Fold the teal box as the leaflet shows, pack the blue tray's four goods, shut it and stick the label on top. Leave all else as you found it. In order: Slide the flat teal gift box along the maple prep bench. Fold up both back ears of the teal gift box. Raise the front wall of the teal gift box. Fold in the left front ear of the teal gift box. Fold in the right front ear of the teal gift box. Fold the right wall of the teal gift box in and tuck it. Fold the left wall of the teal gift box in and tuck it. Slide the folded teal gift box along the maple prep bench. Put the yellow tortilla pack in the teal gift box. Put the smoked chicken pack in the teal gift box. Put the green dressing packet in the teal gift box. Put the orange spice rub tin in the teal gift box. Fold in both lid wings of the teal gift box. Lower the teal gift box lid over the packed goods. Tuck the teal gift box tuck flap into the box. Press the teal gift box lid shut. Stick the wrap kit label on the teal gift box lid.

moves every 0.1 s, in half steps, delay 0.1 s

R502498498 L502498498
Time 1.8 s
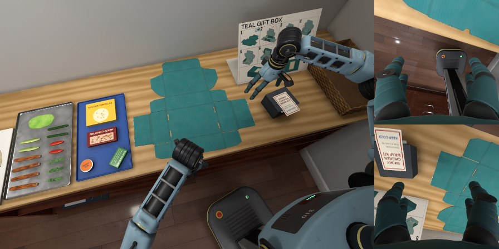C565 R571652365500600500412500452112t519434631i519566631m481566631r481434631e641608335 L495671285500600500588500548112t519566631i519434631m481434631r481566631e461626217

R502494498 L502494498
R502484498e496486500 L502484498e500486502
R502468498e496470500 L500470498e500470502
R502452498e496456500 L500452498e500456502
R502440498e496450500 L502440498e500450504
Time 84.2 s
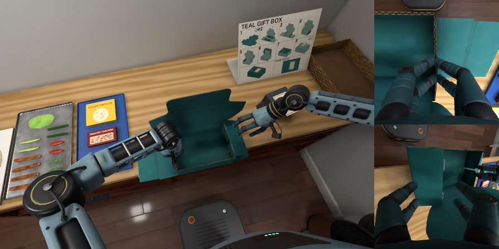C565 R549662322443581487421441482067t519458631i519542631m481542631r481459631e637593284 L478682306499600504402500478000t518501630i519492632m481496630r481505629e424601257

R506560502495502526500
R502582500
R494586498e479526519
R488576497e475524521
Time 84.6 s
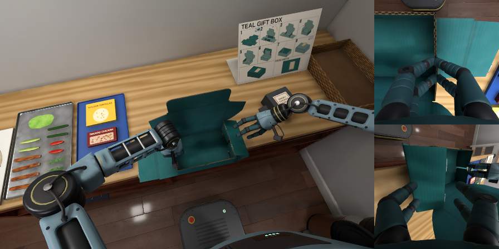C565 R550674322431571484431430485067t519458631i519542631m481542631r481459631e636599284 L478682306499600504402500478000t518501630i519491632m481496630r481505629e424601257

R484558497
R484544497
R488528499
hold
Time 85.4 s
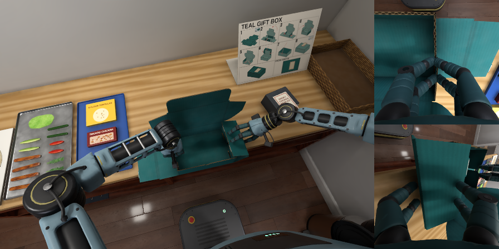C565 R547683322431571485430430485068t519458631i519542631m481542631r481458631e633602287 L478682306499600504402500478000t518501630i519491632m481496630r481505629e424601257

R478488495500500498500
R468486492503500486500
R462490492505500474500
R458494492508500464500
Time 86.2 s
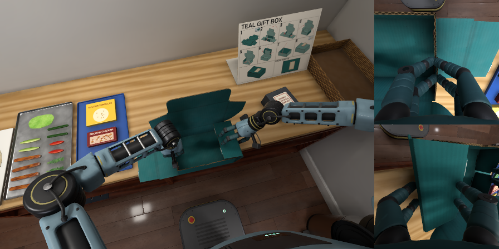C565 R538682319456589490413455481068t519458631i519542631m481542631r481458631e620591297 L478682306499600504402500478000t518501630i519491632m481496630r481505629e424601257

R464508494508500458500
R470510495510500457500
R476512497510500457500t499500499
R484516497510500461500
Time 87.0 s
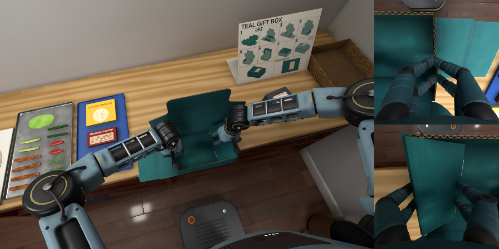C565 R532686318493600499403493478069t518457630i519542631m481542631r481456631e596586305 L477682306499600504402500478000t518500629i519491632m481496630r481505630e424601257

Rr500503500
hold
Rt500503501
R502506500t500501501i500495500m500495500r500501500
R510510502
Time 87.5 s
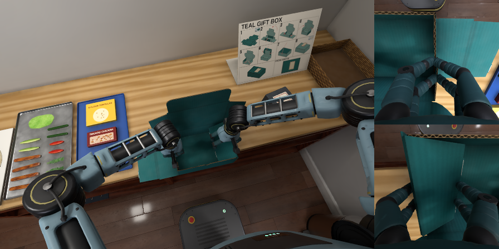C565 R532686318493600499403493478069t518457631i519542631m481542631r481457631e596587305 L478682306499600504402500478000t518500629i519491632m481496630r481505630e424601257

R516518503e520520497
R516526503500500498500t500504500i500494500m500494500r500507500e514532499
R512532503t500506500i500492500m500492500r500510500
R508532504502500496500t500506499i500491499m500492499r500510499
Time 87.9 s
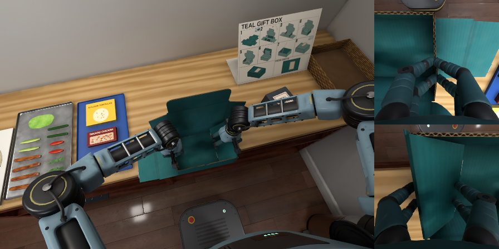C565 R535689319494600498403493478060t518461631i519537631m481537631r481462631e599591304 L477682306499600504402500478000t518500629i519491632m481496630r481505630e424601257

R508528502t500507499i500491499m500491499r500509499
R506522502502500496500t500507499i500491499m500491499r500509499e496516500
R506516502t500507499i500492499m500492499r500508499e506518498
R506512502500500496500t500506500i500492499m500492499r500507500e508520498
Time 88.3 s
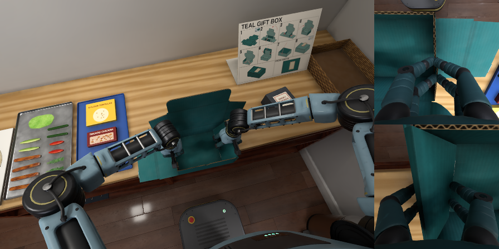C565 R536693319496600499402495478042t518469630i519527630m481528630r481472630e598594304 L477682306499600504402500478000t518500629i519491632m481496630r481505630e424601257

R508510502t500506500i500493499m500493499r500507500e508518498
R508508502t500506500i500492499m500492499r500508499
R506504502t500507499i500490498m500491498r500509498
R506502502t500507499i500489498m500489498r500510498
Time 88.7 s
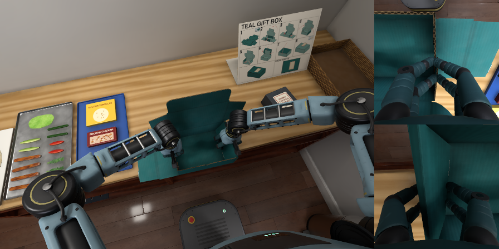C565 R537695319497600499402497478029t518476630i519521630m481521630r481478630e599596304 L477682306499600504402500478000t518500629i519490632m481496630r481505630e424601257

R506502502t500508498i500488497m500489497r500511497
R506502502t500507498i500488497m500489497r500512497
R504502502500500504500t500507499i500489497m500489497r500512497
R502500502498500508500t500507499i500489497m500490497r500512497
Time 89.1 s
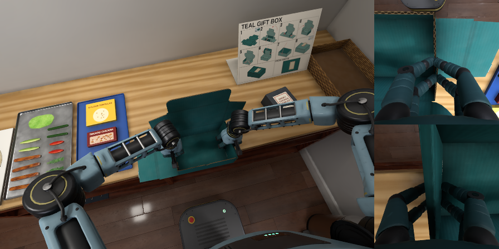C565 R538695319497600499402497478013t518483628i519512628m481513628r481484628e600596304 L478682306499600504402500478000t518500629i519491632m481496630r481505630e424601257

R502500502497500514500t500507499i500490497m500490497r500513496
R502500500495500520500t500508498i500490497m500491497r500515495
R504500500495500522500t500508498i500490496m500490497r500516494
R504498502495500524500t500509497i500488494m500489495r500517493
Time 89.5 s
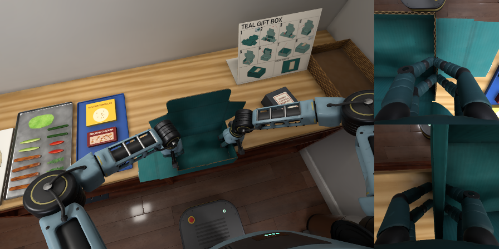C565 R539695320488599497403488479005t518487629i519508628m481509628r481488629e606597302 L478682306499600504402500478000t518500629i519490633m481496630r481505630e424601257

R504498502495500522500i500486493m500486494r500517492
R504498502495500520500t500509496i500484491m500484492r500518491
R504498502497500516500i500483491m500483491
Rt500510495i500481489m500481489r500519490
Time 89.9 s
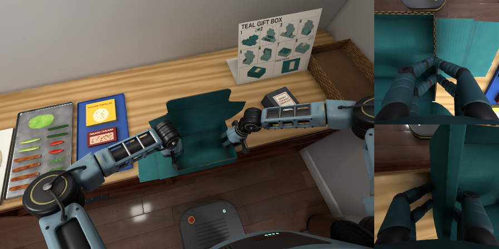C565 R539695320476597495405475479004t518489628i519509629m481509629r481489628e612599300 L478682306499600504402500478000t518500629i519490633m481496630r481505630e424601257

Ri500480489m500480489r500520490
Rt500511495i500478487m500479487r500521489
Rm500478487
Rt500512495i500476486m500477486r500522488
Rt500512494i500475484m500476485r500523487
R504502502t500513494i500474483m500475484r500524486
R508506502
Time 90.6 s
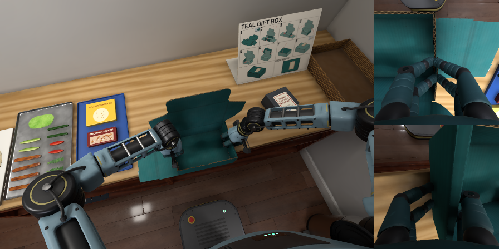C565 R539695320473596494406472479004t518489628i519509629m481509629r481490628e613599300 L477682306499600504402500478000t518500629i519490633m481496630r481505630e424601257

R510512504
R512516503
R514522503m500474483
R514528503
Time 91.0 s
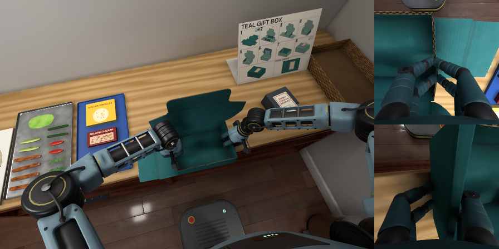C565 R540696320472596495406472479003t518491627i519511629m481511629r481491627e613600300 L477682306500600504402500478000t518500629i519490633m481496630r481505630e424601257

R516532503t500512494i500474484m500474484r500523487
R516536503
R514534503
hold
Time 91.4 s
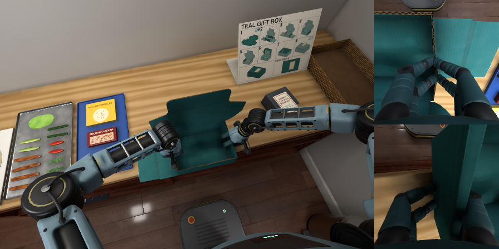C565 R540697320472596495406471479002t518494625i519513629m481513629r481495625e614600299 L477682306500600504402500478000t518500629i519491632m481496630r481505630e424601257

hold
R510532502t500508497i500471483r500518490
R510534502
R510536502
hold
R502504506500500500500 L502502506
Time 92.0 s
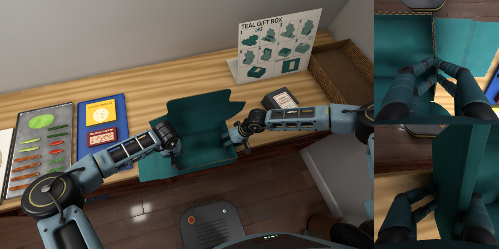C565 R540697320472596495406471479002t518495625i519513629m481513629r481495625e614601299 L477682306499600504402500478000t517500629i519491632m481496630r481505630e424601257

hold
R502504506 L502502506500500500500
hold
hold
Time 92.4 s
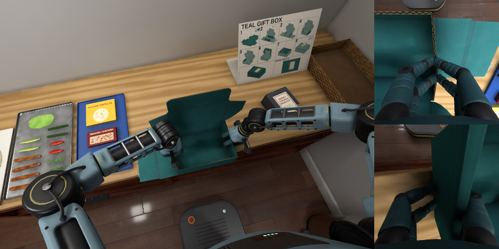C565 R541696321472596495406471480003t518494625i519513629m481513629r481494625e614600299 L477682307499600504402500478000t518501630i519490633m481495630r481505630e424601257

hold
L500486498t501500500i500510496m500503499r500497499
L502466500t501519504i500491500m500484503r500515503
L510446502502506500500t501542504i500467501m500463503r500538503
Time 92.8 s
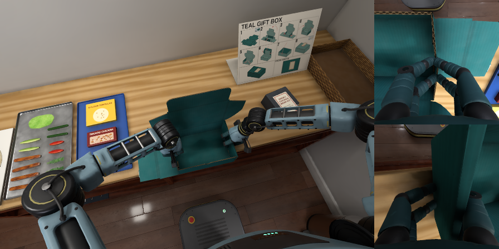C565 R541696321472596495406472479003t518494625i519513629m481513629r481494625e614600299 L477681307499600504402500478000t518502630i519490633m481495631r481506630e423600257

L520440501502514498500t500545501i500459499m500460501r500541501
L532454504506526498500i500463498m500463498r500537498
L542476506506536496500t500518497
L549494510508542496500i500490498r500511498
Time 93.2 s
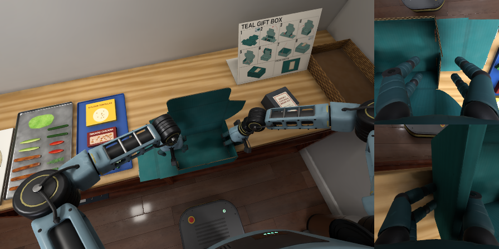C565 R541696321472596495406472479003t518494625i519513629m481513629r481494625e614600299 L481672308501600507400502490081t519548632i519451632m481452632r481548632e424597257

L551500510510544494500
L553502510510544494500
L553502510510546494500
L553504510510546494500
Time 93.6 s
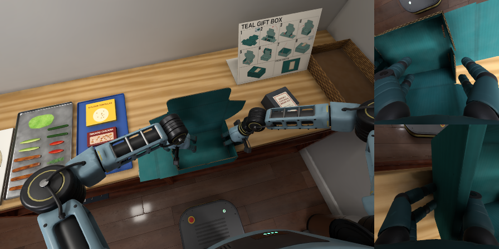C565 R541696321472596495406472479003t518494625i519513629m481513629r481494625e614600299 L489672310506599510401505513089t519552632i519447631m481447631r481553631e427598260

L551504510510544494500
L551504510510544494500e521500517
L553502510510544494500
L553502510510544494500
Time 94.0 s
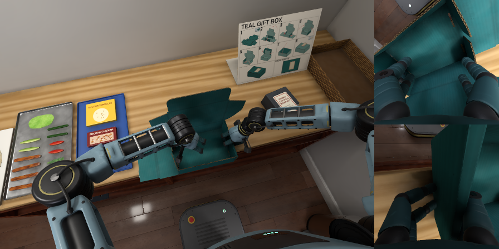C565 R541696321472596495406472479003t518494625i519513629m481513629r481494625e614600299 L498672312513598513408507539089t519552632i519447631m481447631r481553631e430598263

L553502510510544494500
L551502510510544494500
Rt500509496i500472484r500520489 L551502510510544494500
L551502510510546494500
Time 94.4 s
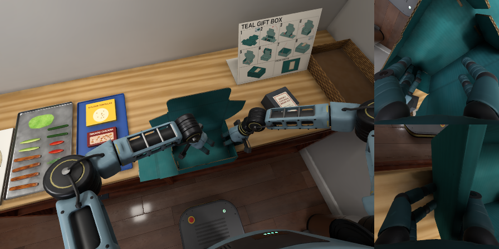C565 R541696321472596495406472479003t518494625i519513629m481513629r481494625e614600299 L507673313520597514422507562089t519552632i519447631m481447631r481553631e434600266

L553502510510546494500
L553502510510544494500
L553502512512544493500
L551502510512544493500
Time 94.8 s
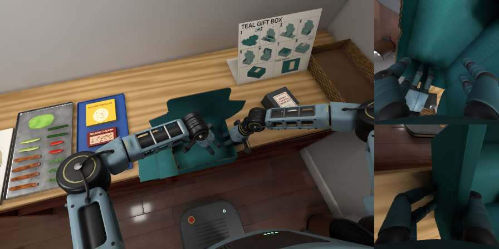C565 R541696321472596495406472479003t518494625i519513629m481513629r481494626e614600299 L516673315527595513441506581089t519552632i519447631m481447631r481553631e439602268

L551502510510544494500
L549502510510542494500
L547502510508538494500
L549508510508532496500
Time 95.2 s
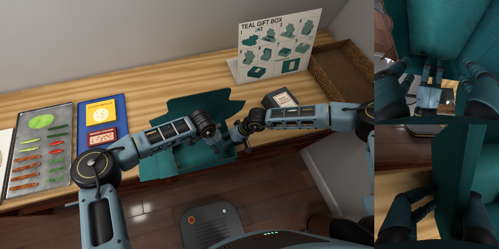C565 R541696321472596495406472479003t518494625i519513629m481513629r481494626e614600299 L524673317533594510464502593089t519552632i519447631m481447631r481553631e445604271

L551516510506524496500
L546522508504516498500
L538522506
L522514505
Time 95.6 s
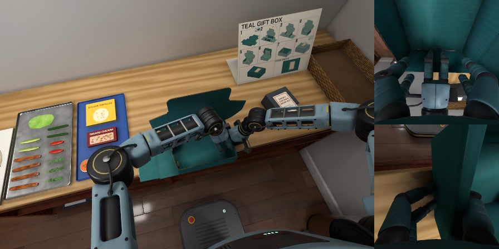C565 R541696321472596495406471479003t518494625i519513629m481513629r481494626e614600299 L532676319536593508478500598089t519552632i519447631m481447631r481553631e452607273

L510508502
hold
L500500498
hold
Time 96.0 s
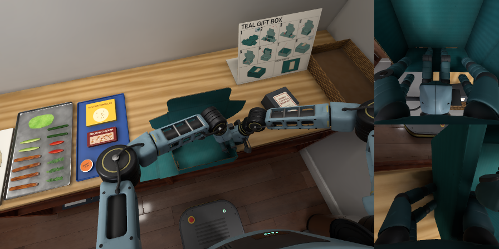C565 R541696321472596495406471479003t518494625i519513629m481513629r481494626e614600299 L534678320537593508478500598089t519552632i519447631m481447631r481553631e453608273

hold
hold
hold
L498500500
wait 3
L500506498
L500512498
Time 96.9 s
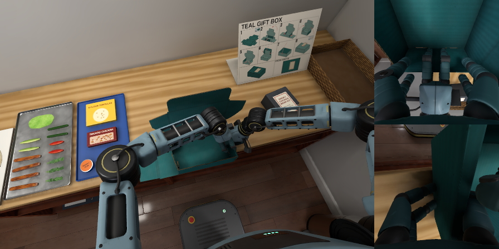C565 R541696321472596495406471479003t518494625i519513629m481513629r481494626e614600299 L534678320537593508478500598089t519552632i519447631m481447631r481553631e453608273

R502508498 L500518498
R502510498 L500520500
R504514498 L500520500
R504516498 L500524500
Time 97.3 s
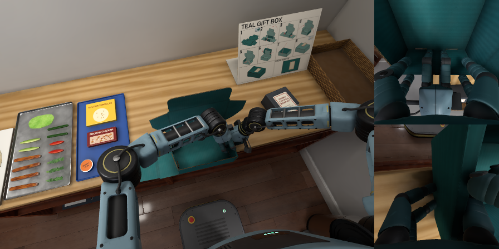C565 R541696321472596495406471479003t518494625i519513629m481513629r481494626e614600299 L534679320537592509478500598089t519552632i519447631m481447631r481553631e453609273

R504518498 L500528500
R504522498 L500530500m500500501
L500530500
Rt500508497i500471483r500518490 Lr500501501
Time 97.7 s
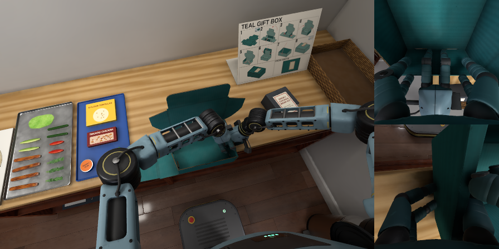C565 R541697321472596496406471479002t518495625i519513630m481514630r481495625e614601299 L534680320539592509478500598089t519552632i519447631m481447630r481553631e453610273

hold
hold
R502514498t500504499i500484493m500484493r500509496 Lm500500502
R502512498t500501500i500501500m500501500r500500501
R502508498t500498500i500502500m500502500r500498500
